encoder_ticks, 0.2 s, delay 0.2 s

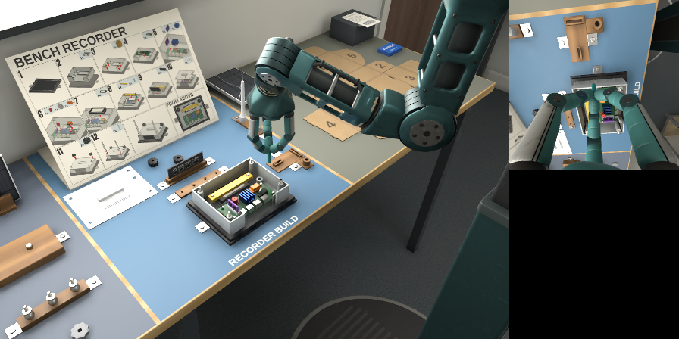R joints -35 -4 117 -38 -96 -120, 356 112 907, 0 -1 -100, -82 57 -1, 3, tips 0 -10 152, 8 5 152, -8 5 152. Torso joints 773. Base. Camera -182 643 1486, 56 -51 -65, -67 -74 1
1647,2006,3383,1617,953,681,3,0,-10,152,8,5,152,-8,5,152,773,0,0,2048

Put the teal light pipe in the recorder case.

1614,2019,3358,1627,981,673,0,0,0,146,-5,-3,144,6,-3,143,773,0,0,2048
